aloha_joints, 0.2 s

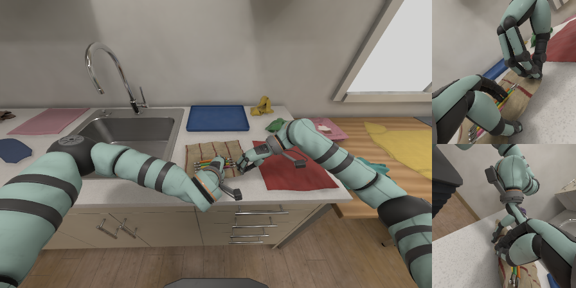R joints 52 50 -34 101 134 -84 -28, 449 -96 961, -5 30 -95, -15 94 31, 0, tips 12 40 101, 19 46 105, 4 46 105. L joints 87 36 -87 122 51 -103 144, 466 -24 933, 31 -20 -93, -94 6 -33, 48, tips 12 -9 104, 18 -69 105, 3 -70 105. Torso joints 232. Base. Head 0 35. Camera 154 -1 1362, 73 0 -68, 0 -100 0
[1.510, 0.631, -1.515, 2.138, 0.890, -1.798, 2.517, 0.59, 0.012, -0.009, 0.104, 0.018, -0.069, 0.105, 0.003, -0.070, 0.105, 0.908, 0.876, -0.589, 1.771, 2.343, -1.470, -0.496, 0.00, 0.012, 0.040, 0.101, 0.019, 0.046, 0.105, 0.004, 0.046, 0.105, 0.232, 0.000, 0.000, 0.000, 0.000, 0.611]

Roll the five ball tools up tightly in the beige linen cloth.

[1.515, 0.635, -1.507, 2.153, 0.908, -1.816, 2.524, 0.54, 0.013, -0.011, 0.104, 0.018, -0.067, 0.105, 0.003, -0.067, 0.105, 0.908, 0.876, -0.589, 1.771, 2.343, -1.470, -0.497, 0.00, 0.017, 0.063, 0.088, 0.016, 0.027, 0.096, 0.004, 0.037, 0.100, 0.232, 0.000, 0.000, 0.000, 0.001, 0.611]
